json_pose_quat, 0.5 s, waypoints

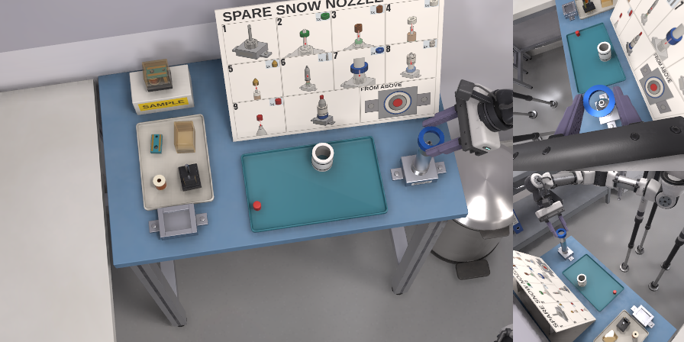R 716 -279 1038, 17 66 -73, 97 -25 0, 44. Camera 218 137 2465, 35 -6 -94, -28 -96 -4
{"arm": {"position": [0.716, -0.279, 1.038], "rotation": [0.225, -0.733, -0.571, -0.292], "gripper": 0.044}}

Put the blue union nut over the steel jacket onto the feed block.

{"arm": {"position": [0.716, -0.279, 0.967], "rotation": [0.225, -0.735, -0.570, -0.291], "gripper": 0.040}}
